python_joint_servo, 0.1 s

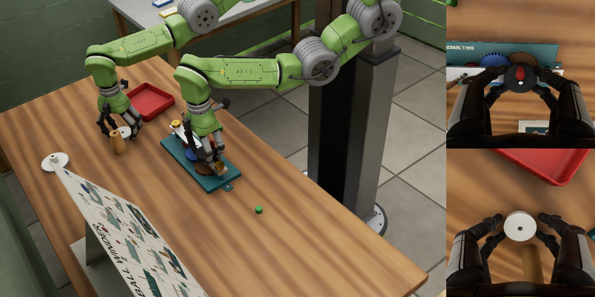R joints 6 18 37 34 146 108 10, 593 -252 865, 0 0 -100, -64 77 0, 57, tips 19 -37 146, 18 37 147, -18 36 147, -18 -37 147. L joints -20 -10 55 60 49 -132 -21, 474 50 918, 0 -1 -100, 0 100 -1, 38, tips 18 27 146, 18 -28 146, -18 -27 146, -18 27 146. Torso joints 800. Base. Camera 907 908 1780, -37 -65 -67, -82 57 -10
right.servo_j([0.107, 0.309, 0.651, 0.591, 2.543, 1.882, 0.169])
right.gripper.move(0.057)
right.move_thumb(0.019, -0.037, 0.146)
right.move_index(0.018, 0.037, 0.147)
right.move_middle(-0.018, 0.036, 0.147)
right.move_ring(-0.018, -0.037, 0.147)
left.servo_j([-0.356, -0.180, 0.957, 1.054, 0.851, -2.308, -0.372])
left.gripper.move(0.038)
left.move_thumb(0.018, 0.027, 0.146)
left.move_index(0.018, -0.028, 0.146)
left.move_middle(-0.018, -0.027, 0.146)
left.move_ring(-0.018, 0.027, 0.146)
torso.move(0.800)
base.move(0.000, 0.000, 0.000)

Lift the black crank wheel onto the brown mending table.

right.servo_j([0.106, 0.297, 0.678, 0.598, 2.527, 1.911, 0.156])
right.move_ring(-0.018, -0.036, 0.147)
left.servo_j([-0.356, -0.193, 1.007, 1.047, 0.885, -2.358, -0.338])
left.gripper.move(0.023)
left.move_thumb(0.018, 0.019, 0.144)
left.move_index(0.018, -0.015, 0.143)
left.move_middle(-0.018, -0.015, 0.143)
left.move_ring(-0.018, 0.015, 0.143)
